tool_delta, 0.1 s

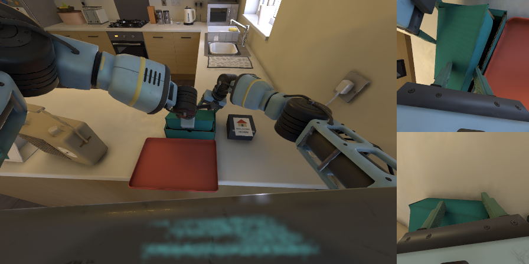R 39 468 565, -41 89 19, 91 42 4, 80. L -34 412 429, 2 86 51, -6 51 -86, 48. Base. Head -3 49. Camera 525, 0 75 66, 100 0 0

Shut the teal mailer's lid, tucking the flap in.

R500500500 L500502501497500500499 B500500500
